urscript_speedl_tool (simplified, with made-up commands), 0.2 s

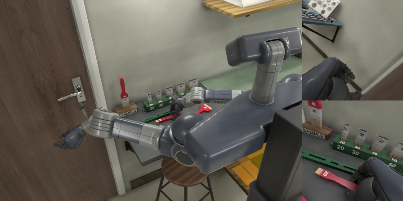R 51 944 1099, -32 94 -12, -33 0 94, 6, tips 15 30 124, 16 59 125, 6 44 74, -10 40 65, -21 39 59. L -488 840 851, -86 44 24, 24 -4 97, 18, tips 15 -24 125, 16 -70 126, 6 -44 74, -10 -40 66, -21 -39 59. Base. Camera 959, -4 60 80, 100 7 0

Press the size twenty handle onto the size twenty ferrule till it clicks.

right: speedl(in_tool([0.004, 0.000, -0.004, 0.00, 0.00, 0.00]), a=5)
right: rq_move(255)
right: set_thumb([0.003, 0.016, -0.006])
right: set_index([0.003, -0.012, -0.005])
right: set_middle([0.000, 0.000, -0.005])
right: set_ring([0.000, 0.000, -0.005])
right: set_little([0.002, 0.000, -0.005])
left: speedl(in_tool([0.000, 0.000, 0.000, 0.00, 0.00, 0.00]), a=5)
left: rq_move(209)
left: set_thumb([0.000, 0.000, 0.000])
left: set_index([0.000, 0.000, 0.000])
left: set_middle([0.000, 0.000, 0.000])
left: set_ring([0.000, 0.000, 0.000])
left: set_little([0.000, 0.000, 0.000])
set_base([0.000, 0.000, 0.00])
